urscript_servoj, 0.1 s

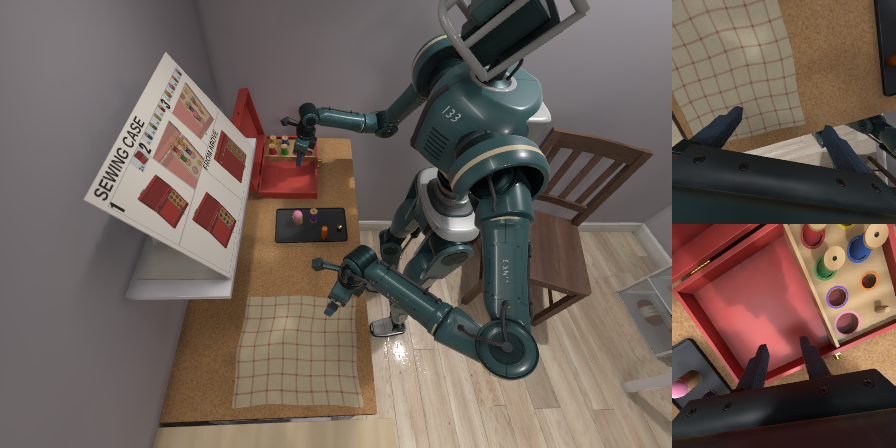R joints 15 20 -11 97 19 -99 27, 465 -283 96, 16 -5 -99, -27 -96 0, 43. L joints 41 76 -67 124 63 -67 20, 354 302 155, 15 -8 -98, -50 -87 0, 110. Torso joints 508. Base. Camera 431 633 949, -8 -57 -81, -100 5 7
servoj([0.2681, 0.3524, -0.1887, 1.6926, 0.3243, -1.7350, 0.4796]) # right
rq_move(154) # right
servoj([0.7179, 1.3235, -1.1647, 2.1686, 1.0989, -1.1705, 0.3515]) # left
rq_move(0) # left
set_torso([0.508])
set_base([0.000, 0.000, 0.0000])

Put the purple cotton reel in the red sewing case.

servoj([0.2595, 0.2680, -0.2720, 1.7447, 0.2484, -1.7765, 0.5683]) # right
